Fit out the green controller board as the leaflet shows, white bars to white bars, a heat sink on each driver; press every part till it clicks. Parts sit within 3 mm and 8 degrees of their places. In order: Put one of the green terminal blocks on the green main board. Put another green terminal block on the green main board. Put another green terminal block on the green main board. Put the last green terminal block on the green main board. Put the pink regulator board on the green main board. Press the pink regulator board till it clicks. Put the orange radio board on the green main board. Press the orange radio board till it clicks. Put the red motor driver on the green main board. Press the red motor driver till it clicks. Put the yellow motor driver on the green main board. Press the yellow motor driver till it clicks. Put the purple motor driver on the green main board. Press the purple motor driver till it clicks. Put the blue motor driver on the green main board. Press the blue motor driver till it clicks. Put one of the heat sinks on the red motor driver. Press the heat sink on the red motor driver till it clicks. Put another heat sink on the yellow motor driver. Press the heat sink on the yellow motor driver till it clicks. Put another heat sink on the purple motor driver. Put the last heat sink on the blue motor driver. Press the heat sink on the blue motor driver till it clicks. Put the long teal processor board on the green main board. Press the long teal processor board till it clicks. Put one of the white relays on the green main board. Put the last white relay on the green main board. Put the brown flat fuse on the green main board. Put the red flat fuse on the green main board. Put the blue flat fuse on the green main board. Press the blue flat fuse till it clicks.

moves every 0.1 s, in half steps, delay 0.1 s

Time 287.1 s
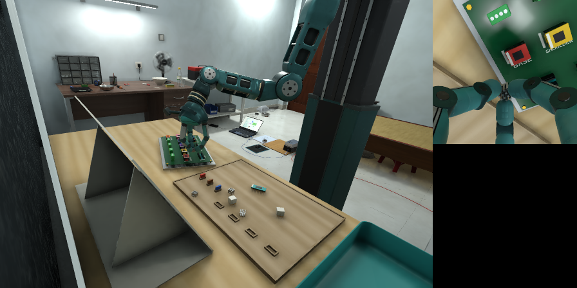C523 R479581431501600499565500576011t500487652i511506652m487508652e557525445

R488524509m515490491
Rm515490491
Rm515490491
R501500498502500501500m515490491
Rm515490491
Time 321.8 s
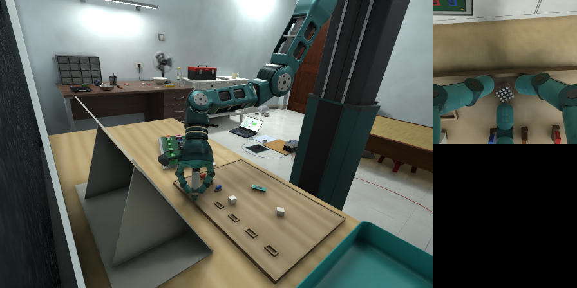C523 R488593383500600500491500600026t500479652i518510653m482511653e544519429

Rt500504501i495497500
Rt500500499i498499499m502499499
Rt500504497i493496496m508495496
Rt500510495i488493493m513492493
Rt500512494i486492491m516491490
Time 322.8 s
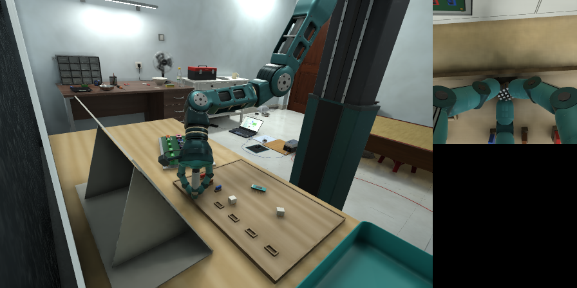C523 R488594383500600500491500600012t500485652i511507652m487507653e544519429

R500498500
R500492500
R500484500
R501468503
R498454511500502500500
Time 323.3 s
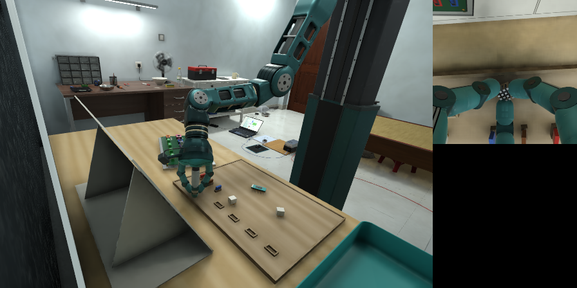C523 R488592383500600500491500600012t500485652i511507652m487507652e544520429

R490448539500510500500m510493494
R481452573500520500500t500509496i491494495m511492494
R474470599501526498500t500510495i489493494m513491492
R469486615501530498500t500511494i488492493m514490491
R467496621501532498500m514490491
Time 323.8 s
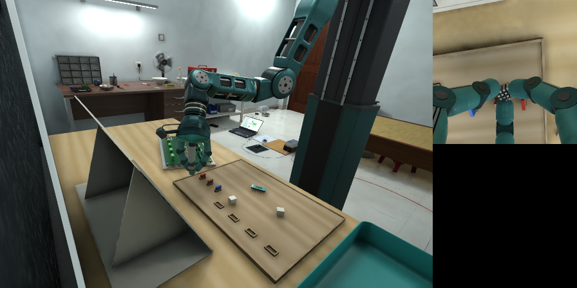C523 R484580396499600500504500600012t500485652i511507652m487507652e548522436

R467500621500534500500m514490491
R468502619502532501500i489493493m514490491
R470500620502532501500i489493493m514490491
R467500621503532499500i489493493m514490491
R467500621503532499500i489493494m514490492
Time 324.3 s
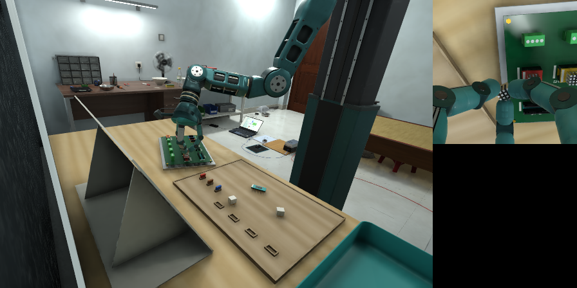C523 R476580428500600499533501594011t500486652i511506651m487507652e548523445

R467500621502532501500i489493494m513489492
R468502619502532501500i489493494m513489492
R470504613502530501500i489493493m513489491
R474510599502526501500i489493493m513489491
R482522567502518501500i489493493m513489491
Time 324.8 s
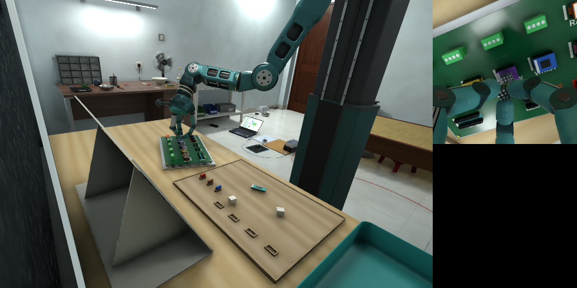C523 R467581460500600500559500581011t500486652i511506652m487507652e541519455

R491532534501510498500i489493494m513489492
R497524512i489493494m513489492
R499508502502502501500t500510495i491494495m512490493
Rt500509496i492494496m510490494
Rt500508496i494495497m509491494
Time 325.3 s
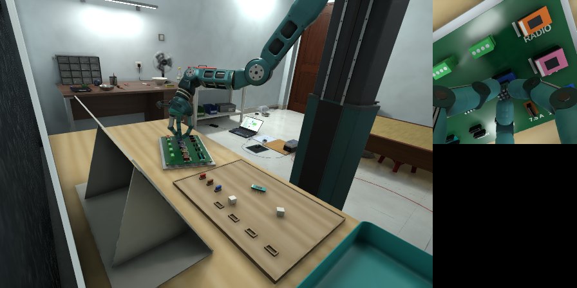C523 R464586470500600500566500575011t500486652i511506652m487507652e537517460

R500500500m509491494
R499504502498500499500i494495496m509491494
R499508502496500495500i493495496m509491494
R499510502i494495496m509491494
R500510500i494495496m509491494
